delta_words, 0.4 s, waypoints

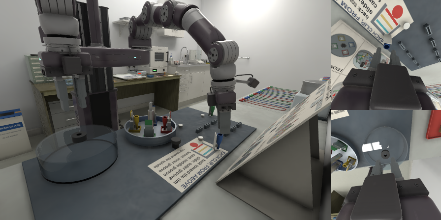R -227 128 383, 0 100 0, -70 0 -71, 28. L 192 218 460, 16 99 -2, 14 0 99, 28. Base. Camera 1129, 1 34 94, 100 -3 0

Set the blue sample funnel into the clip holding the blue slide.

R right 0 L left 1 down 27 tipaway 1 B500500500
